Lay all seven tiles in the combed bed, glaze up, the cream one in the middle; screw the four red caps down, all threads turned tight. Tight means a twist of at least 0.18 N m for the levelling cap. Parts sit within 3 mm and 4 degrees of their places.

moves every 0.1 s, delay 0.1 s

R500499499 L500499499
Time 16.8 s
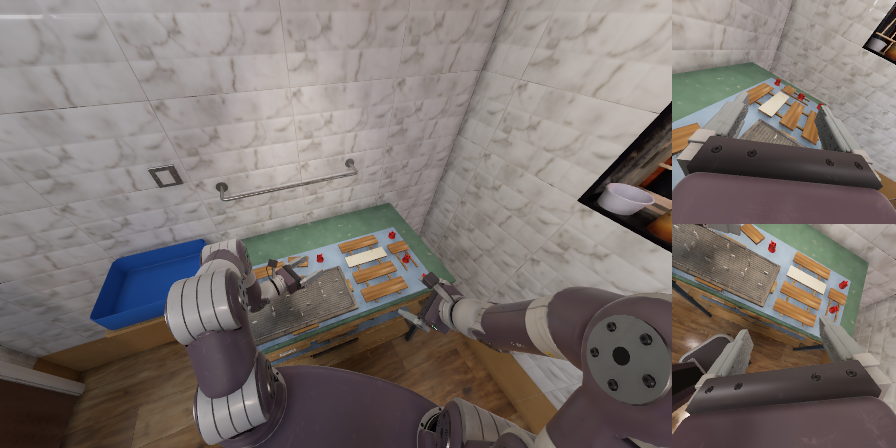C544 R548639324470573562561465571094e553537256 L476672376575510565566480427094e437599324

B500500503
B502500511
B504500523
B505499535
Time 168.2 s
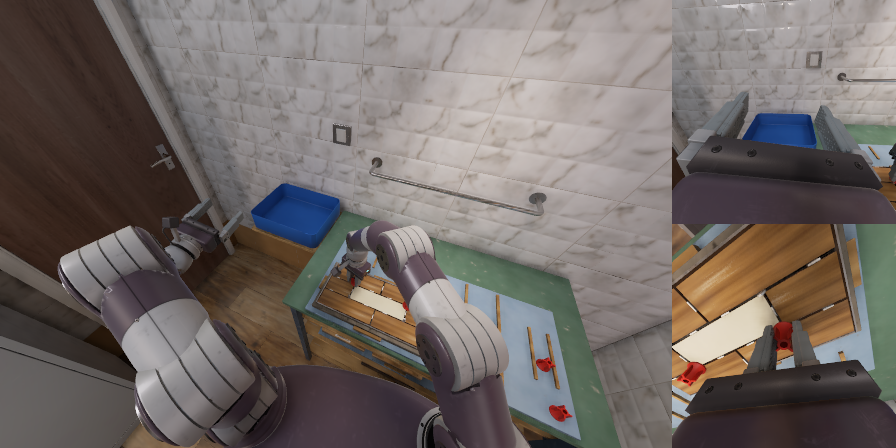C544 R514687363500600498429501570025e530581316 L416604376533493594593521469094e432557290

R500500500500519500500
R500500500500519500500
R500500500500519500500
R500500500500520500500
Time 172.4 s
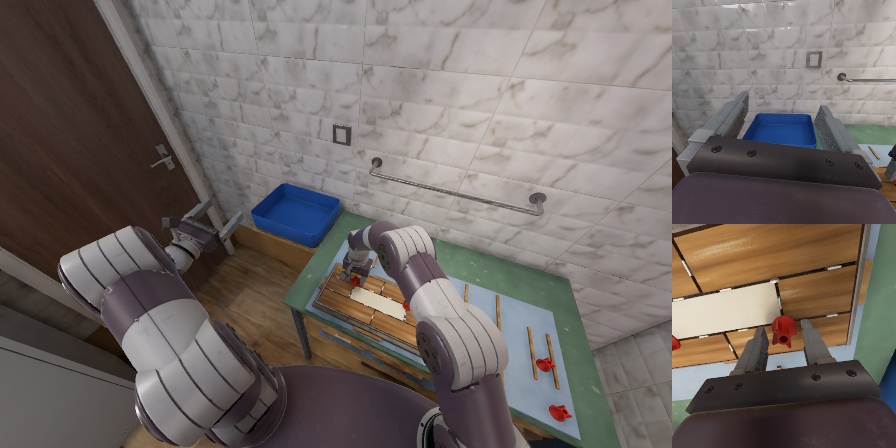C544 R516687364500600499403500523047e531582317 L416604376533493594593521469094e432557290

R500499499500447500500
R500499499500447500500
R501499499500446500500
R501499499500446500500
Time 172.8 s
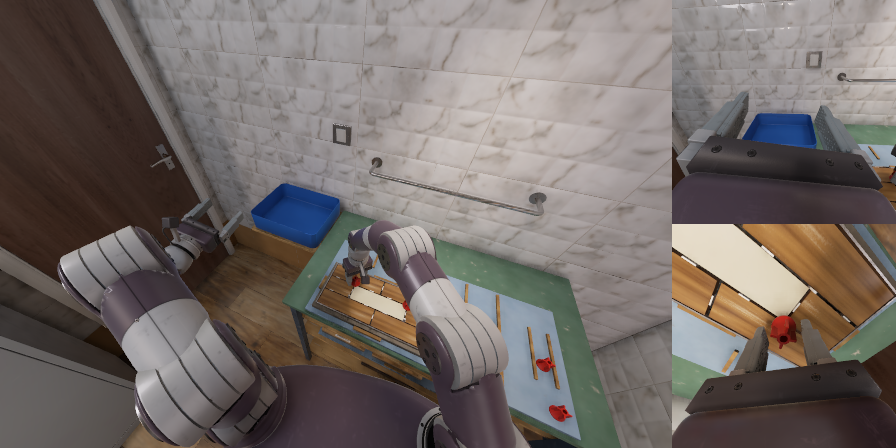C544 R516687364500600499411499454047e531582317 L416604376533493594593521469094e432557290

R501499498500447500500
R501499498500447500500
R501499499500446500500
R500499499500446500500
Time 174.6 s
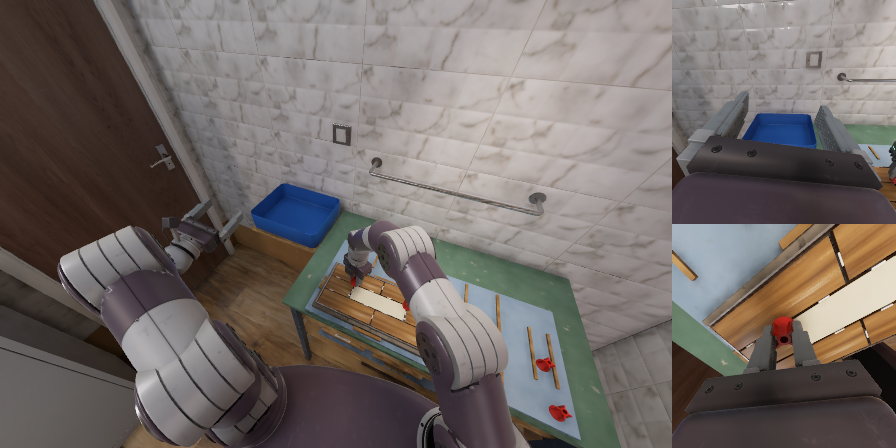C544 R516687364500600499565499424026e531582317 L416604376533493594593521469094e432557290

R500500499500554500500
R500500499500555500500
R500500499500555500500
R500500499500555500500
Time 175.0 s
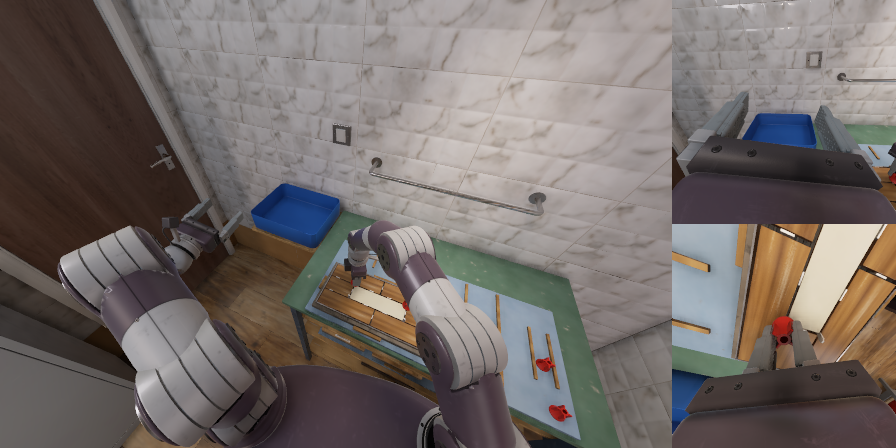C544 R516687364500600498497498400026e531582317 L416604376533493594593521469094e432557290

R500500499500554500500
R500500499501555500500
R500500499501555500500
R500500500500555500500
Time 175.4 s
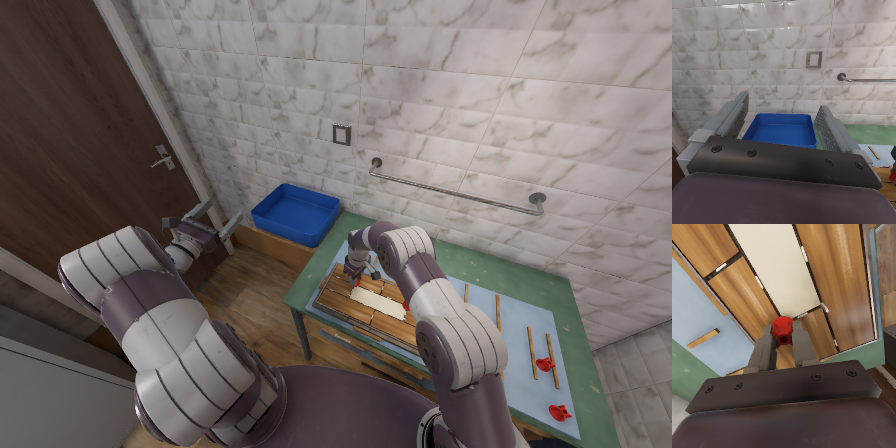C544 R516687364500600498425499434026e531582317 L416604376533493594593521469094e432557290

R501500500501555500500
R501500500501555500500
R501500500500555500500
R501500500501554500500
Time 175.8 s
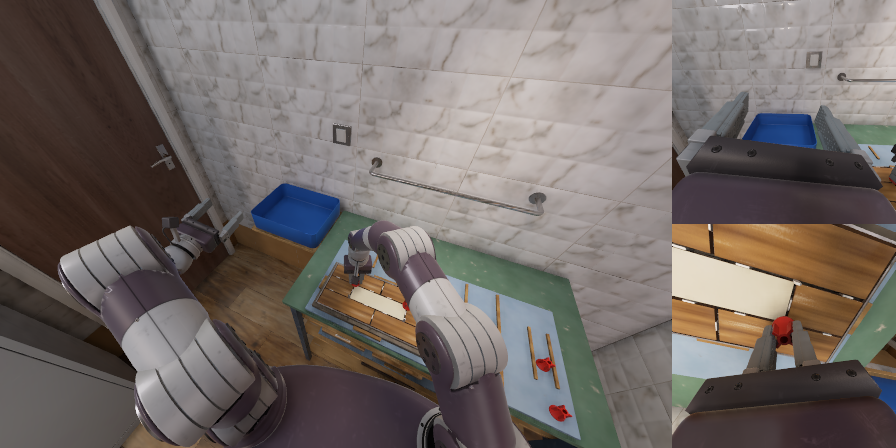C544 R516687364500600498401500510026e531582317 L416604376533493594593521469094e432557291

R501500500501554500500
R501500500500554500500
R501500499500554499500
R501500499500554499500
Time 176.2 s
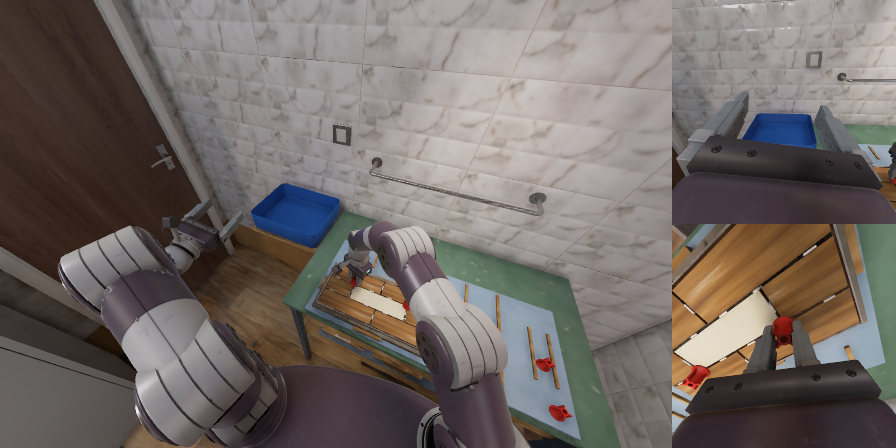C544 R516687364499600498439501579026e531582317 L416604376533493594593521469094e432557291

R501500499500554499500
R501500499500554499500
R501500499500554499500
R501500499500554499500
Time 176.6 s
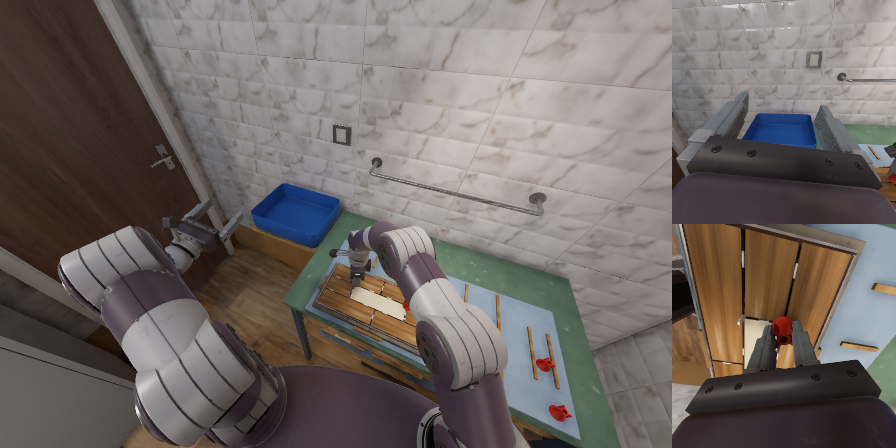C544 R516688364499600498516502599026e531582317 L416604376533493594593521469094e432557290

R501500499500554500500
R501500499500551500519
R501499499500532499500
hold
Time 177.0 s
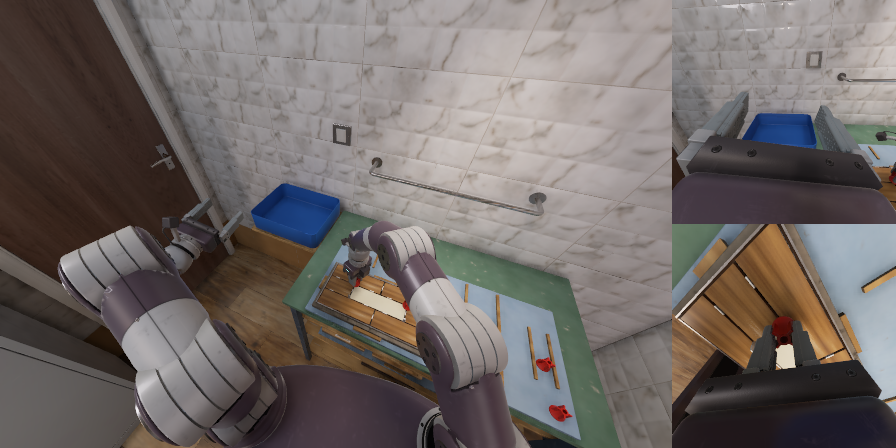C544 R516688364499600499582501557030e531582317 L416604376533493594593521469094e432557290

R501499499500501500500
hold
hold
hold
R500499499500478500500
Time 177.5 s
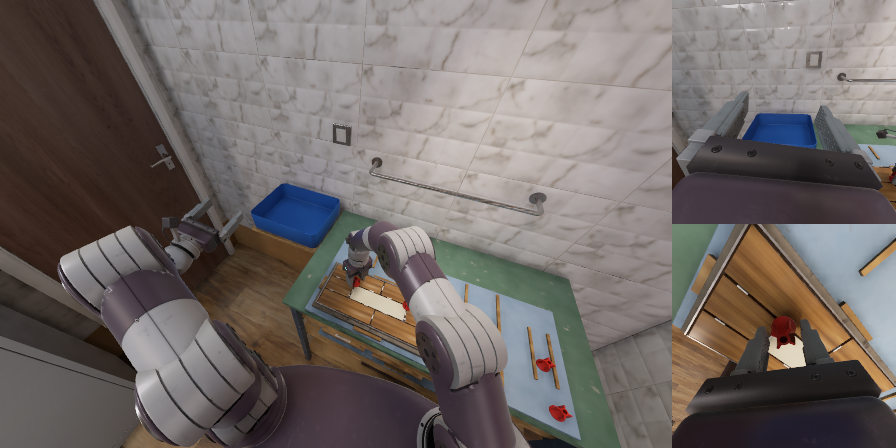C544 R516688364500600498587501549045e531582317 L416604376533493594593521469094e432557290

R500499499500456500500
R501499499500447500500
R501499499500447501500
R501499499500447501500
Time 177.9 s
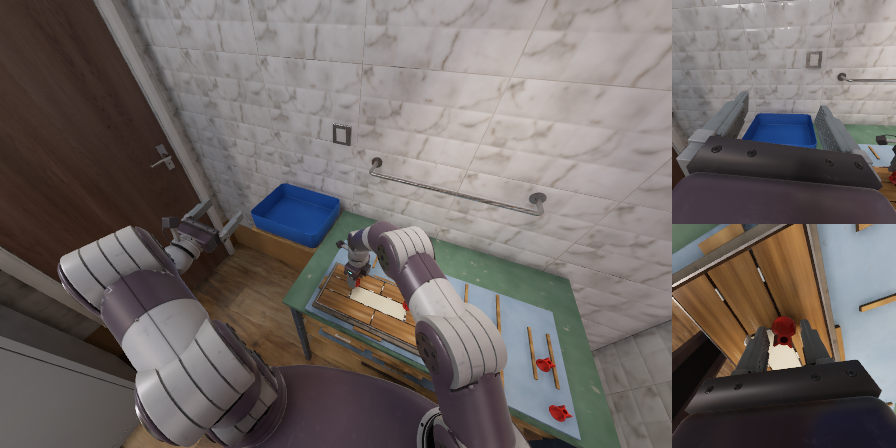C544 R516688364500600498542501591045e531582317 L416604376533493594593521469094e432557290

R501499499500447500500
R500499499500447500500
R500499499500447500500
R501499499500447500500
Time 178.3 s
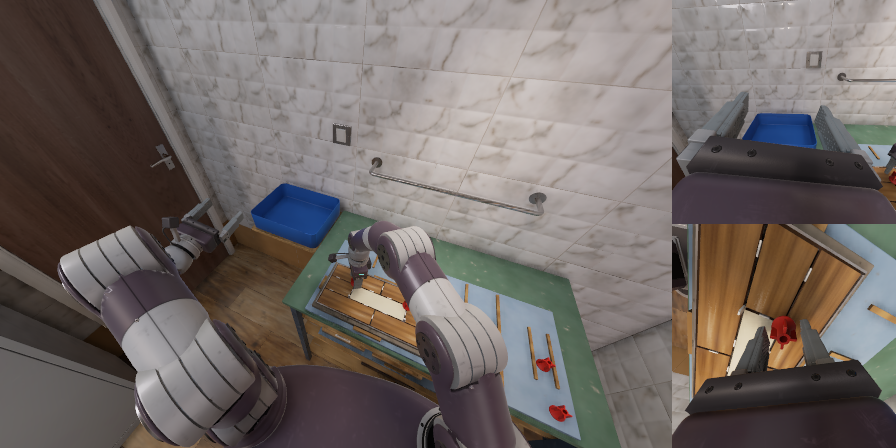C544 R516688364500600498464501593045e531582317 L416604376533493594593521469094e432557290

R501499498500446500500
R501499498500447500500
R501499499500447500500
R501500499500447500500
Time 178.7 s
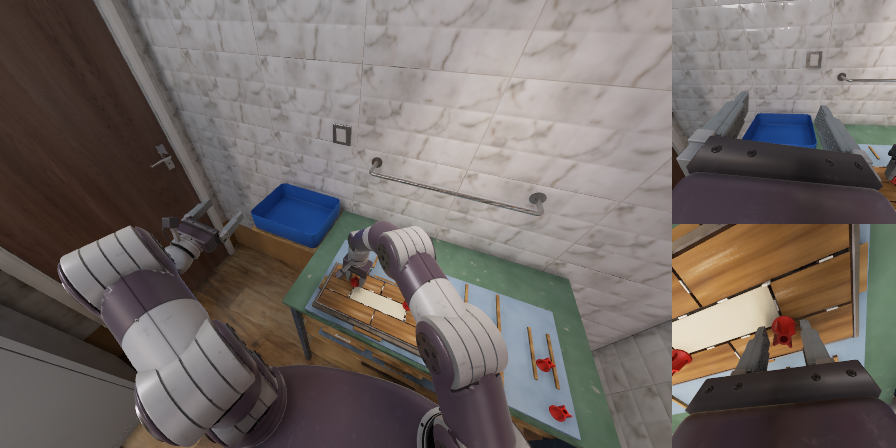C544 R516688364500600499412501548045e531582317 L416604376533493594593521469094e432557290

R501500499500447500500
R500499499500447500500
R500499499500447500500
R501499499500447500500
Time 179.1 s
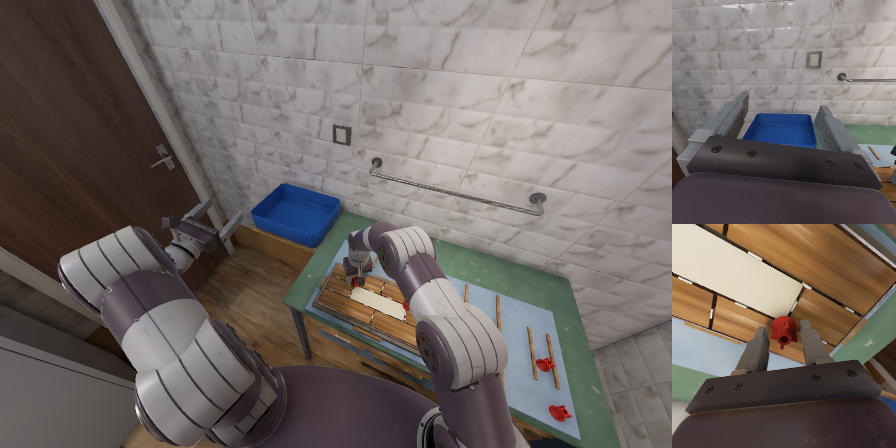C544 R516688364500600499405499470045e531582317 L416604376533493594593521469094e432557290

R501499499500447500500
R501499499500447500500
R501499499500447500500
R501499499500447500500
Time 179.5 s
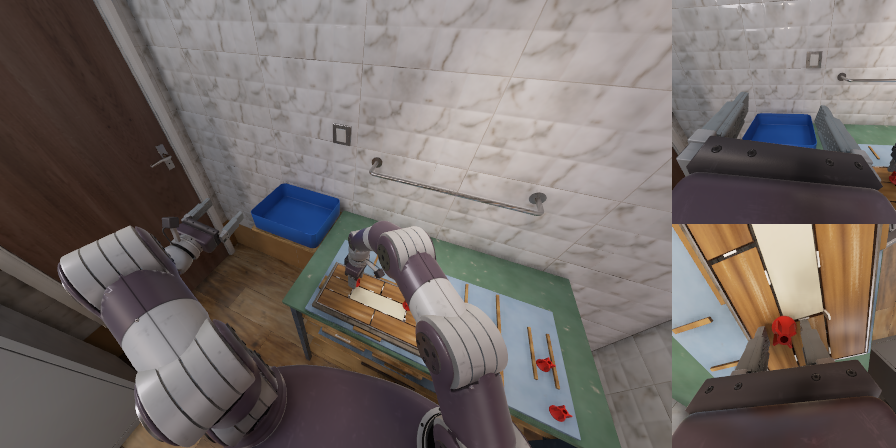C544 R516688364500600498456498410045e531582317 L416604376533493594593521469094e432557290

R500499499500447500500
R500499499500447500500
R501499499501450500500
R501499499501469500500
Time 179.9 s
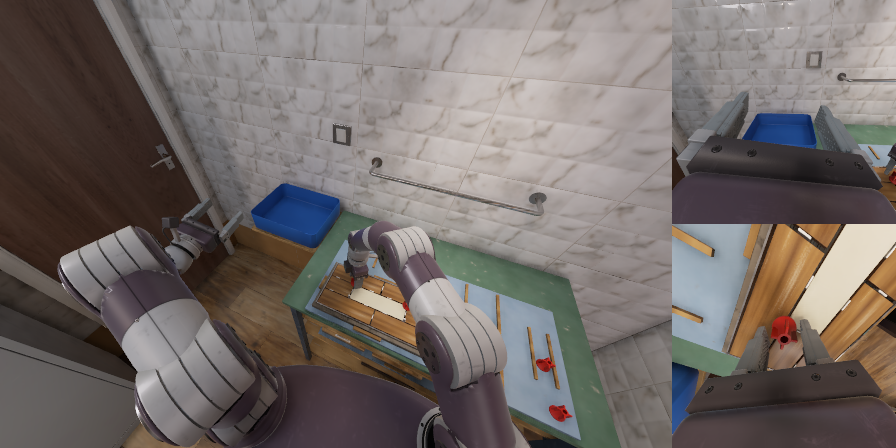C544 R516688364500600498534498406045e531583317 L416604376533493594593521469094e432557290

R501499499500489500500
hold
R501499499500500500460
R500499499500501500460
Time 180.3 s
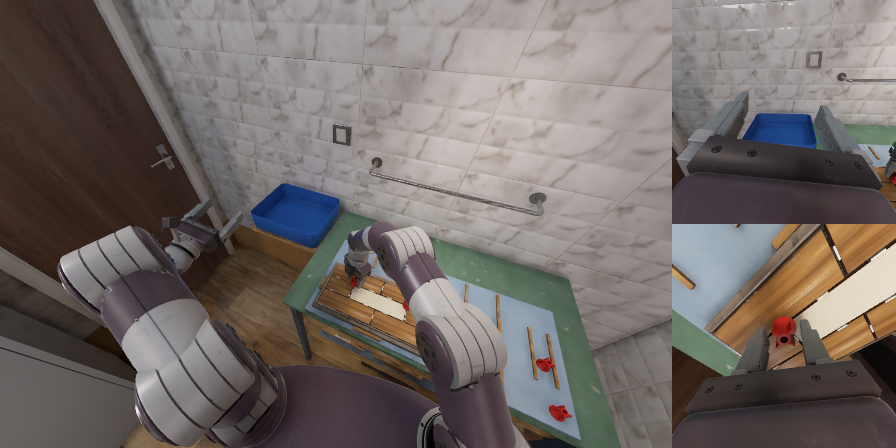C544 R516688364500600498559499419045e531583317 L416604376533493594593521469094e432557290

R500499499500501500460
hold
hold
hold
R500499499500522500500
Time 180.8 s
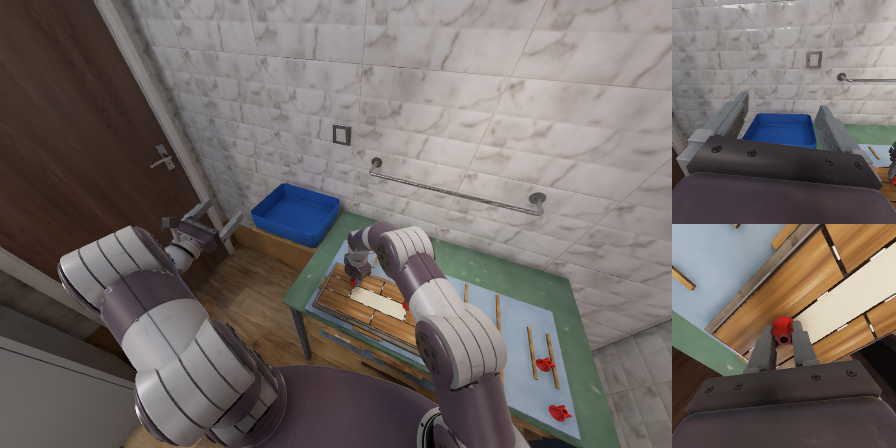C544 R516688364500600498558498419026e531583317 L416604376533493594593521469094e432557290

R500499499501544500500
R500499499501553500500
R500499499500554500500
R500499499500554500500
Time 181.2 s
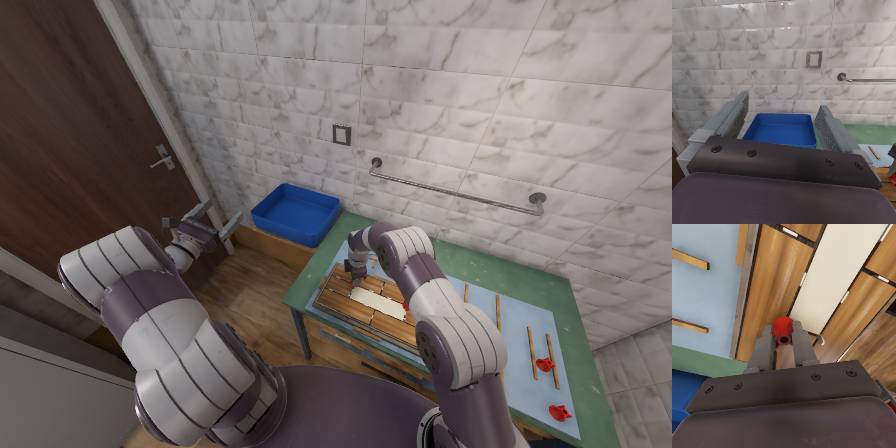C544 R516688364500600498500498400026e531582317 L416604376533493594593521469094e432557290

R500499499501554500500
R500499499501554500500
R500499499500553500500
R500499500500554500500
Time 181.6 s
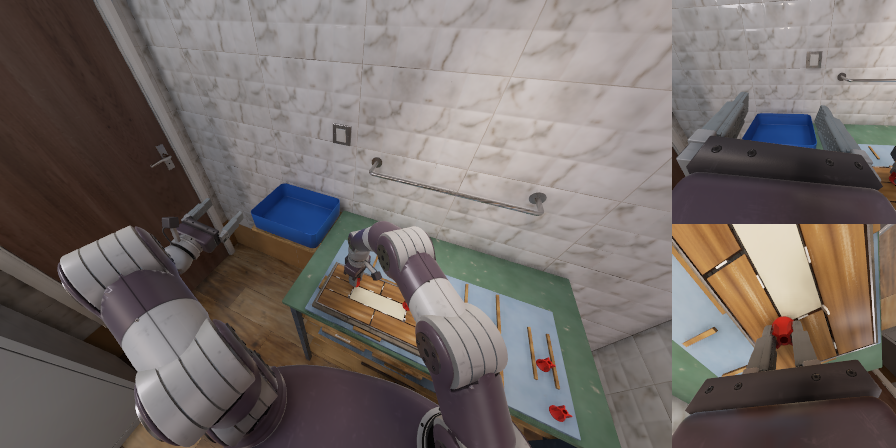C544 R516688364500600498421499438026e531583317 L416604376533493594593521469094e432557290

R500499500501553500500
R500499500501553500500
R501499500500553500500
R501499500500553500500
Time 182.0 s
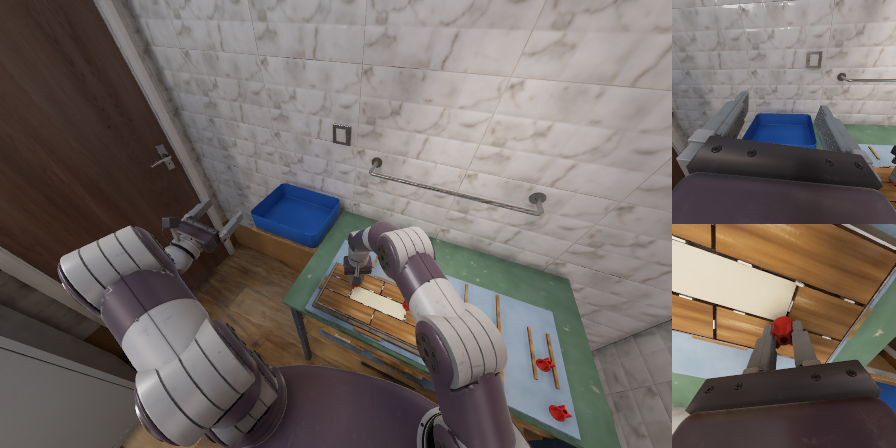C544 R516688364499600498401500514026e531583317 L416604376533493594593521469094e432557290

R501499500500553500500
R501499500500553500500
R501499500500554499500
R501499499500554499500
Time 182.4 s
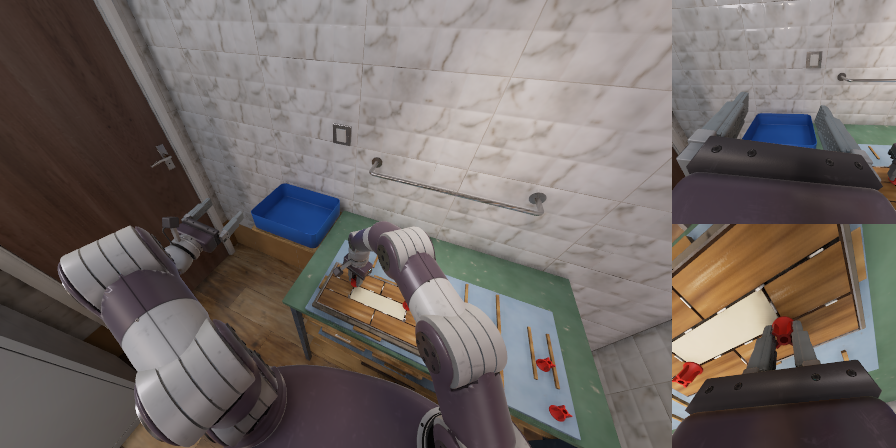C544 R516688364499600498434501575026e531583317 L416604376533493594593521469094e432557291

R501499499500553500500
R501499499500553500500
R501499499500553499500
R501499499500553499500
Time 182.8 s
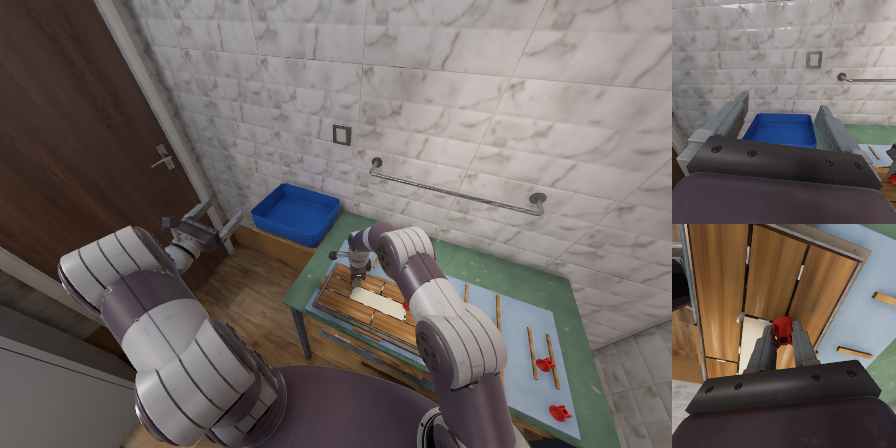C544 R516688364499600498508502600026e531583317 L416604376533493594593521469094e432557290

R501499499500553500500
R501499499500553500500
R501499499500550500519
R501499499500531500500
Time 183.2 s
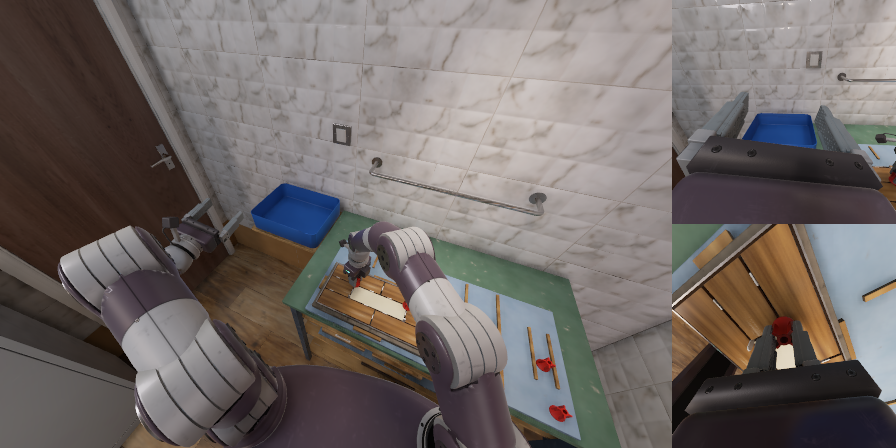C544 R516689364499600499577501564026e531583317 L416604376533493594593521469094e432557290

R501499499500511500500
hold
hold
hold
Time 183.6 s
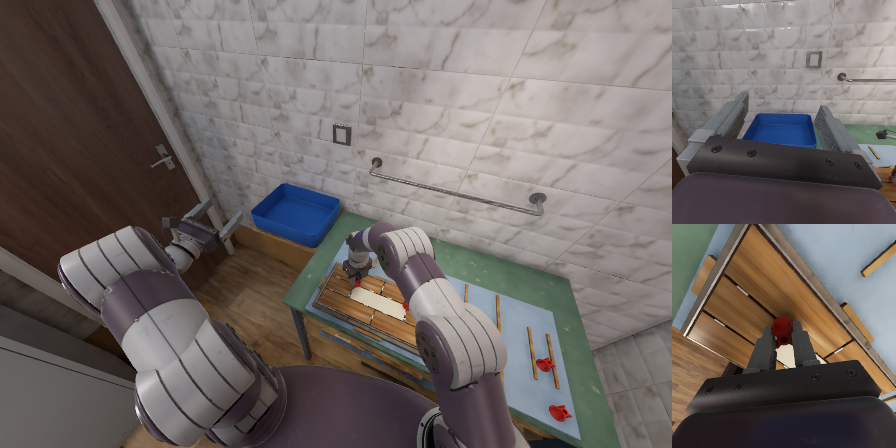C544 R516689364500600499587501549033e531583317 L416604376533493594593521469094e432557290

hold
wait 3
R501499499500478500500
R501499499500456500500
R500499499500449500500
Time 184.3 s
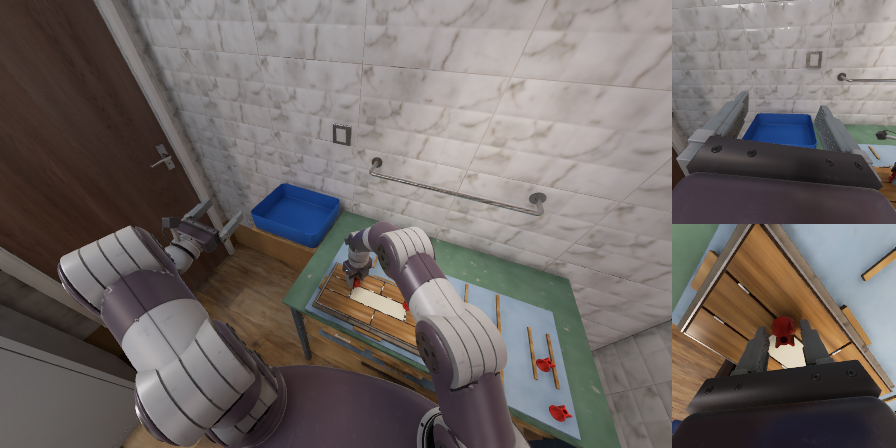C544 R516689364500600498580501560045e531583317 L416604376533493594593521469094e432557290

R500499499500448500500
R501499499500448500500
R501499499500448500500
R501499499500448500500
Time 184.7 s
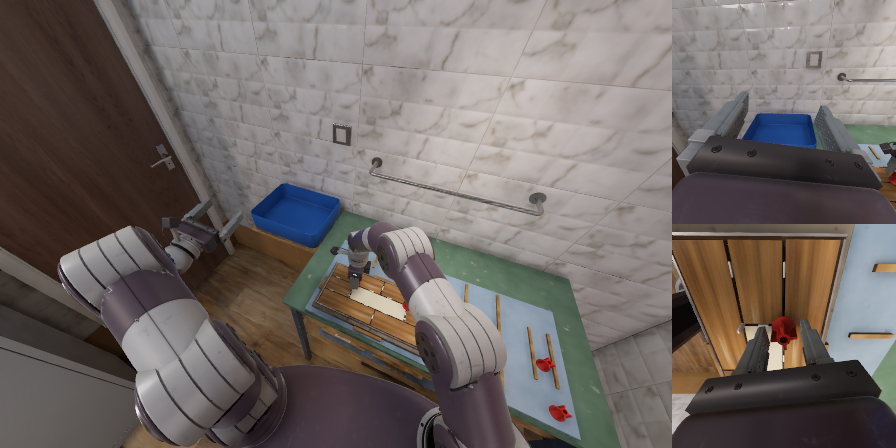C544 R516689364500600498515502599045e531583317 L416604376533493594593521469094e432557290

R501499499500449500500
R501499498500448500500
R501499498500448500500
R500499499500448500500
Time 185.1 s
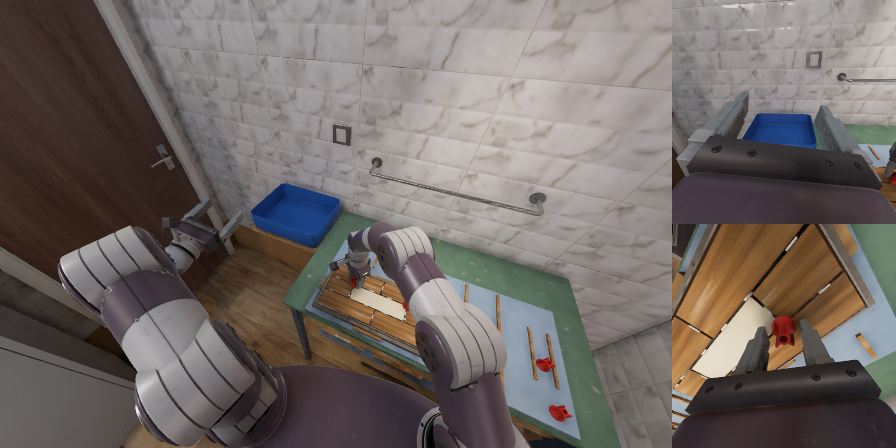C544 R516689364500600499441501580045e531583317 L416604376533493594593521469094e432557290

R501499499499449500500
R501500499499448500500
R501499499500448500500
R500499499500448500500
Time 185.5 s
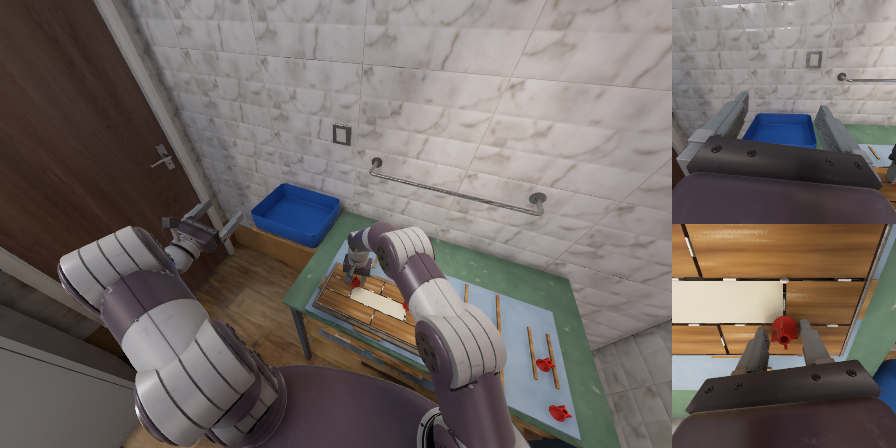C544 R516689364500600498401500515045e531583317 L416604376533493594593521469094e432557290

R500499499500449500500
R501499499500449500500
R501499499500448500500
R501499499500448501500
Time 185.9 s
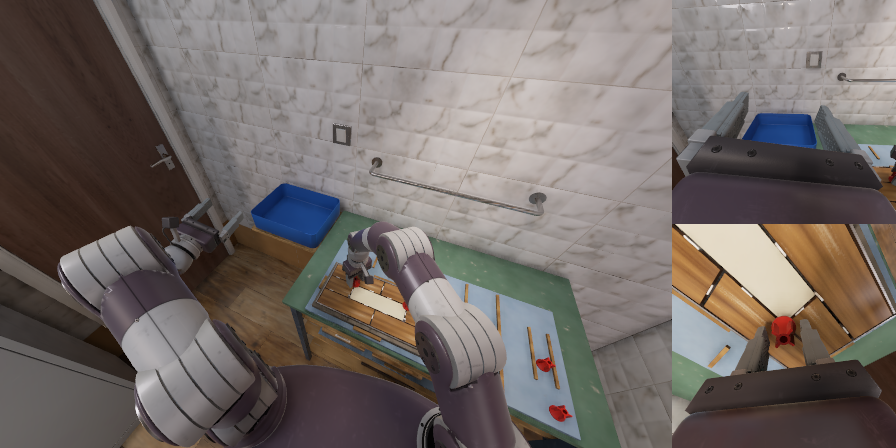C544 R516689364500600498419499441045e531583317 L416604376533493594593521469094e432557290

R501499499500448501500
R501499499500448500500
R500499499500448500500
R500499499500448500500
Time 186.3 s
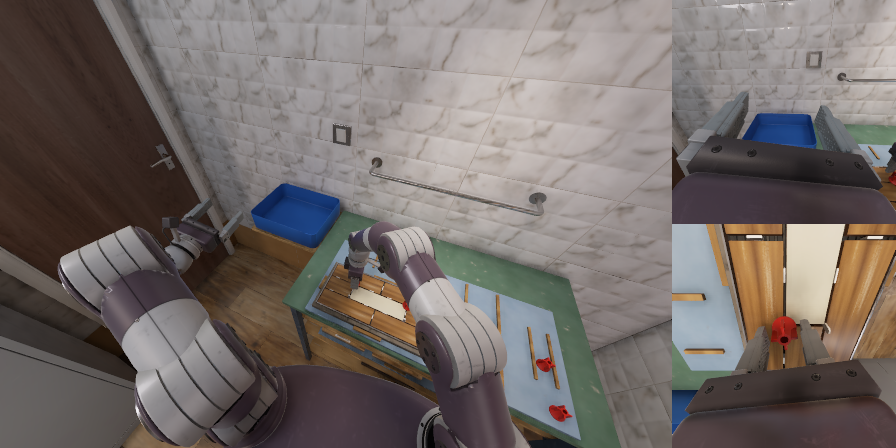C544 R516689364500600498485498401045e531583317 L416604376533493594593521469094e432557290

R501499499501452500500
R501499499501470500500
R501499499500490500500
hold
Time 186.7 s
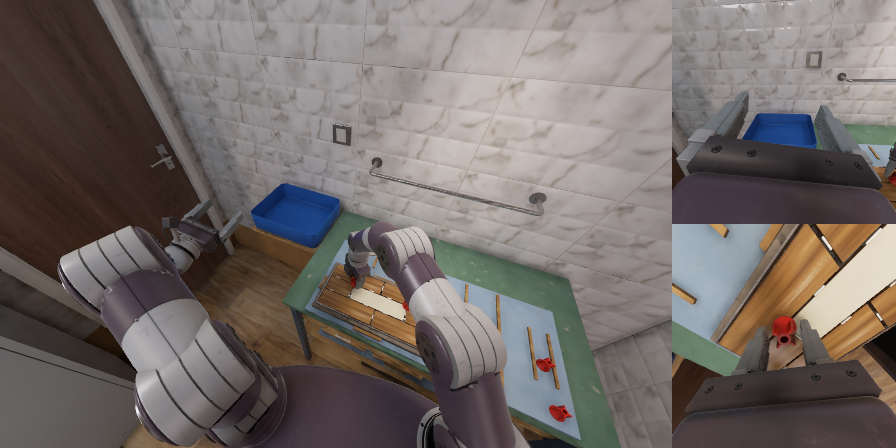C544 R516689364500600499548499412045e531583317 L416604376533493594593521469094e432557290

R501499499500501500460
R500499499500501500460
R500499499500500500463
hold
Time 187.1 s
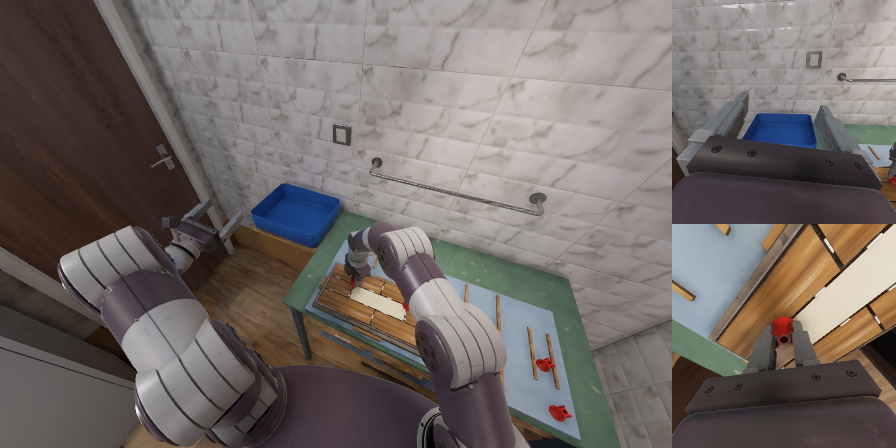C544 R516689364500600498549498413026e531583317 L416604376533493594593521469094e432557290

hold
hold
R500499499500523500500
R500499499500547500500
R500499499500555500500
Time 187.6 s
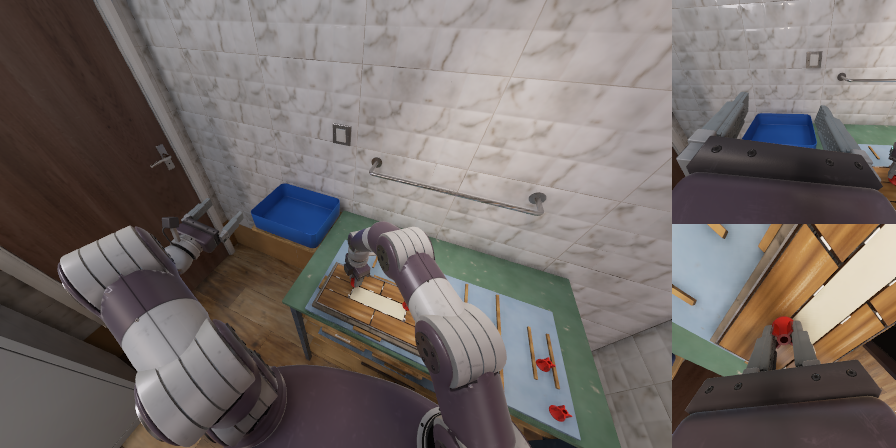C544 R516689364500600498537498407026e531583317 L416604376533493594593521469094e432557290

R500499499500556500500
R500499499500556500500
R500499499500556500500
R500499499500556500500
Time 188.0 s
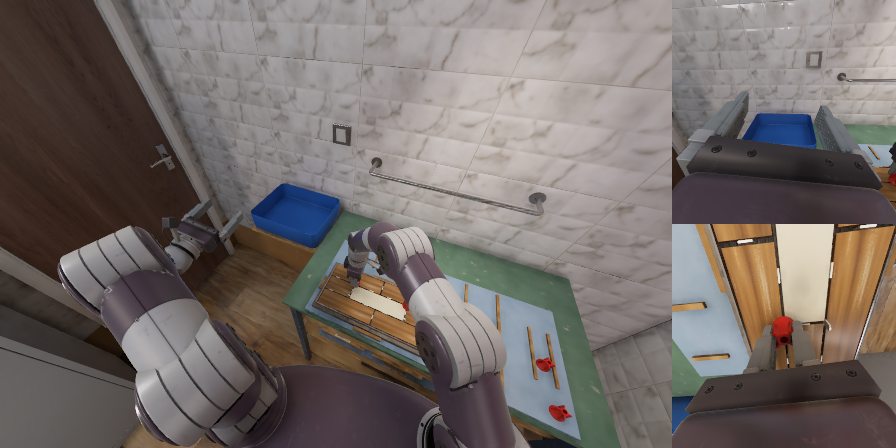C544 R516689364500600498456498410026e531583317 L416604376533493594593521469094e432557290

R500499499500557500500
R500499499500556500500
R500499499500556500500
R501499499500555500500
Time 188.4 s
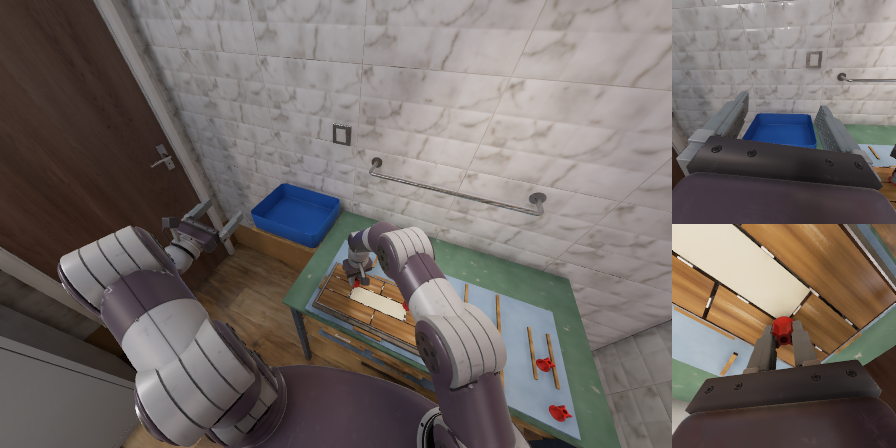C544 R516689364500600498401499483026e531583317 L416604376533493594593521469094e432557290

R501499500500555500500
R501499499500555500500
R501499499500555500500
R501499499500556500500
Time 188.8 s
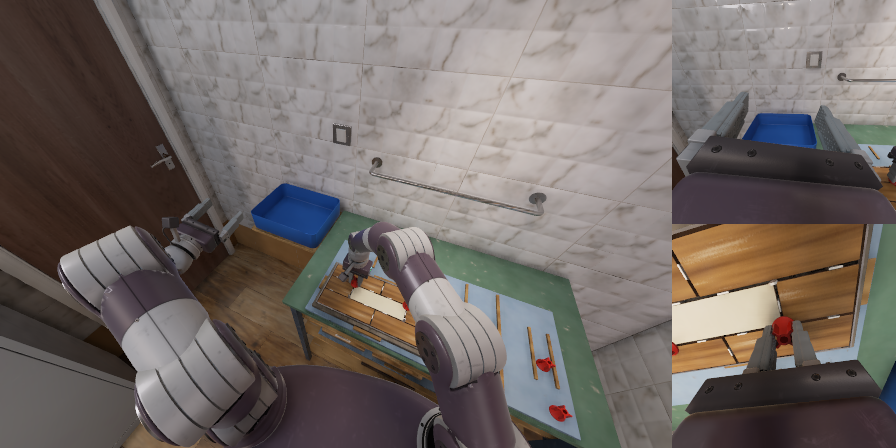C544 R516689364499600498421501562026e531583317 L416604376533493594593521469094e432557290

R501499499500556499500
R501499499500555499500
R501499499500555500500
R501499499500555500500
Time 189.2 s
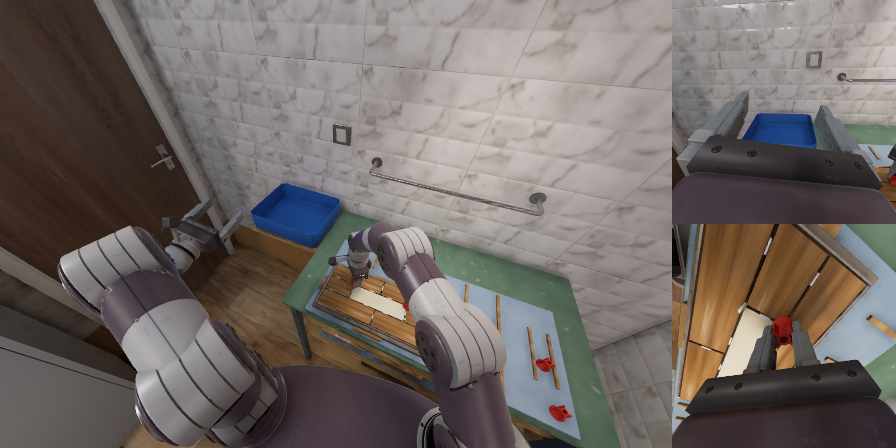C544 R516689364499600498483502599026e531583317 L416604376533493594593521469094e432557290

R501499499500556499500
R501499499500556500500
R501499499500551500519
R501499499500532500500
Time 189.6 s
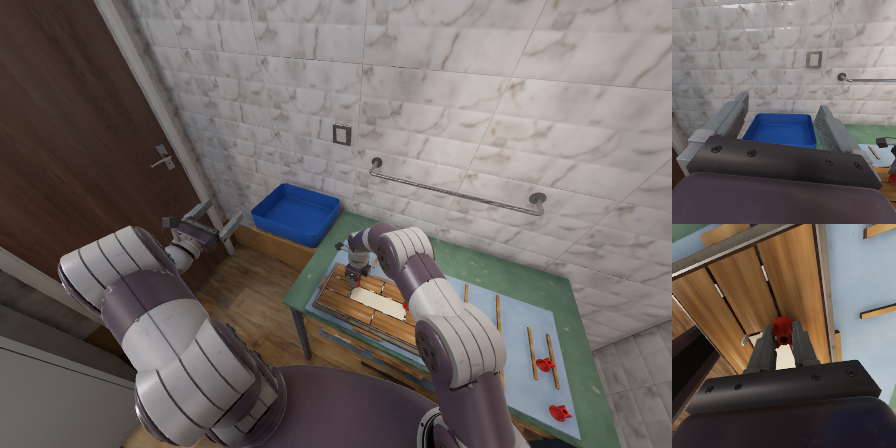C544 R516689364499600499562502579026e531583317 L416604376533493594593521469094e432557290

R501500498500512500500
hold
R500499499
hold
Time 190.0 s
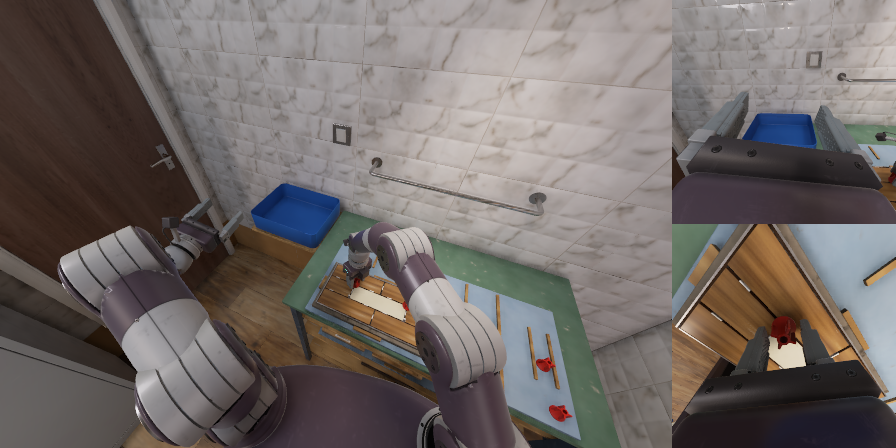C544 R516689364500600499582501557045e531583317 L416604376533493594593521469094e432557290

R501499499
hold
hold
R501499499500477500500
R500499499500454500500
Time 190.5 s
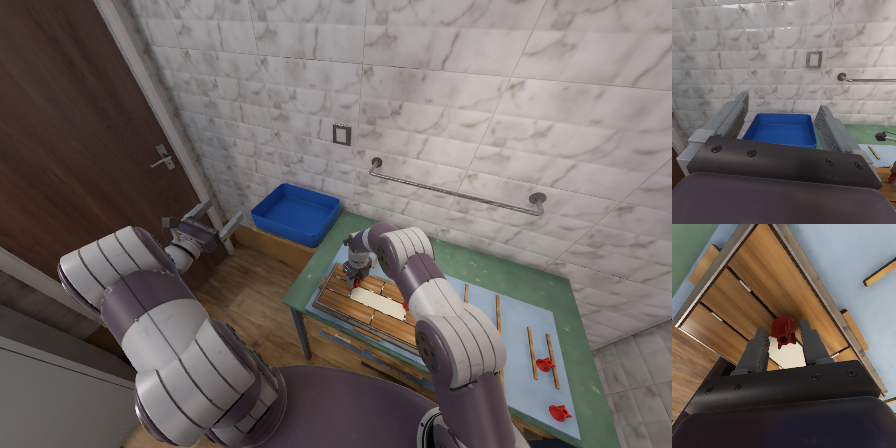C544 R516689364500600499579501561045e531583317 L416604376533493594593521469094e432557290

R500499499500446500500
R501499499500446500500
R501499499500446500500
R501499499500446500500
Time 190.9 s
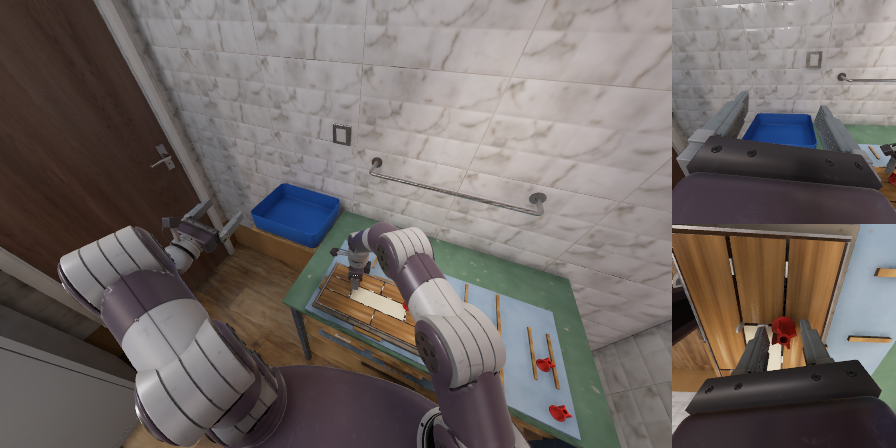C544 R516689364500600498511502599045e531583317 L416604376533493594593521469094e432557290

R501499499500446500500
R501499499500446500500
R501499499500446500500
R500499499500446500500
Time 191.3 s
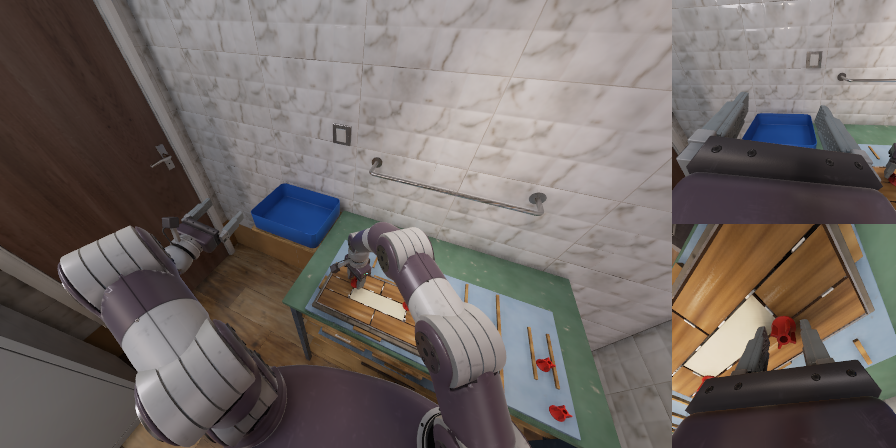C544 R516689364500600499435501576045e531583317 L416604376533493594593521469094e432557290

R500499498500446500500
R501499498500446500500
R501499499499446500500
R501499499499446500500
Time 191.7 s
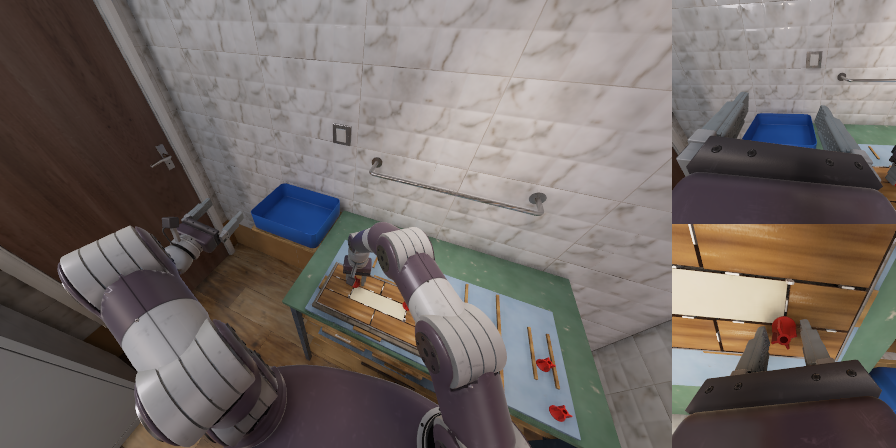C544 R516689364500600499400500504045e531583317 L416604376533493594593521469094e432557290

R501499499500446500500
R501499499500446500500
R500499499500446500500
R500499499500446500500
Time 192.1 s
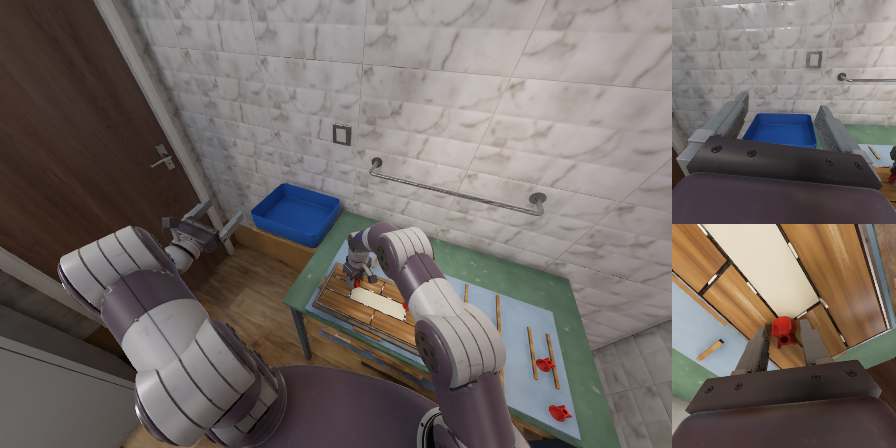C544 R516689364500600498429499430045e531583317 L416604376533493594593521469094e432557290

R501499499500446500500
R501500499500446500500
R501500499500446501500
R501499499500445501500
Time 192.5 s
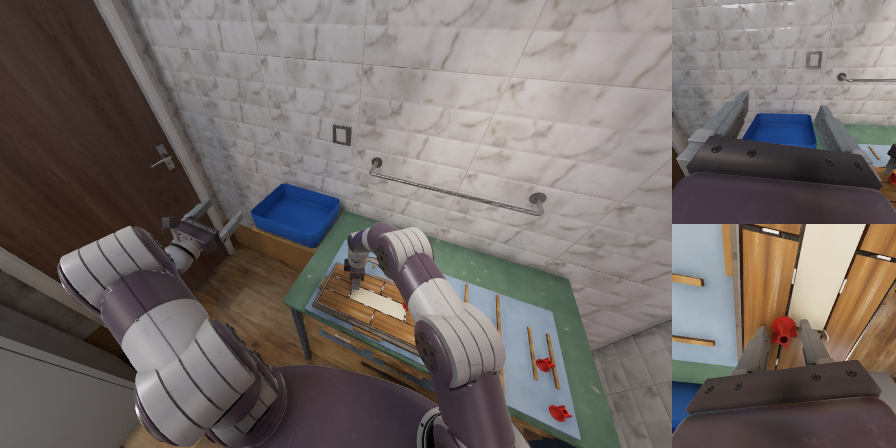C544 R516689364500600498513498401045e531584317 L416604376533493594593521469094e432557290

R501499499500446500500
R500499499501450500500
R500499499501468500500
hold
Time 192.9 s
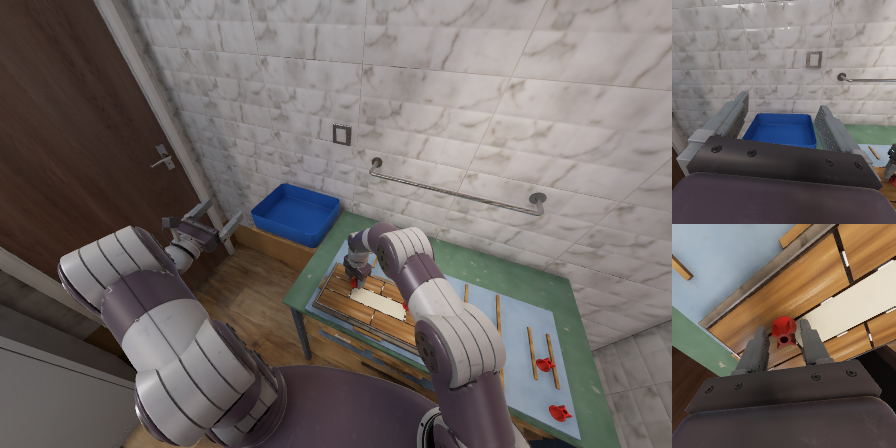C544 R516689364500600499572499431045e531583317 L416604376533493594593521469094e432557290

hold
R501499499500500500460
R501499499500500500460
R501499499500500500474
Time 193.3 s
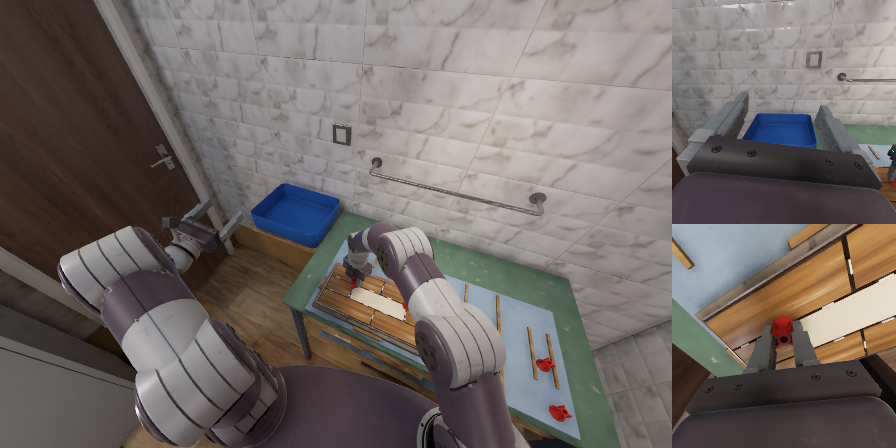C544 R516689364500600499574499432026e531583317 L416604376533493594593521469094e432557290

hold
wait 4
R501499499500524500500
R501499499500547500500
R501499499500555500500
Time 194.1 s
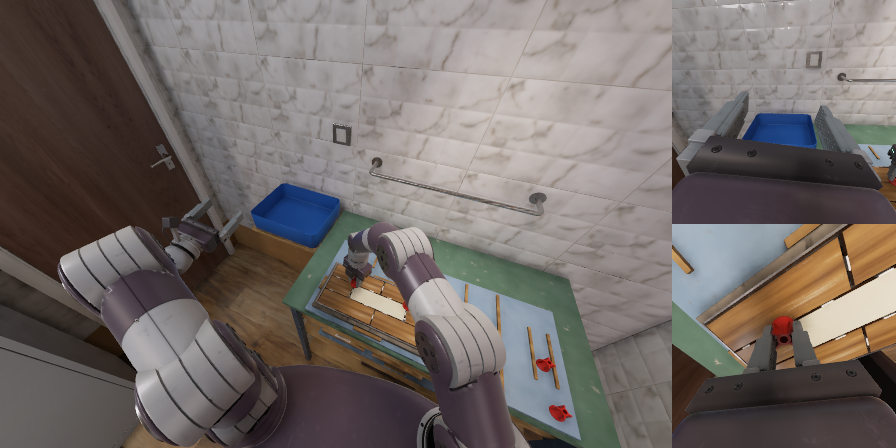C544 R516689364500600499563499423026e531583317 L416604376533493594593521469094e432557290

R501499499500555500500
R501499499500555500500
R501499499500555500500
R501499499500555500500
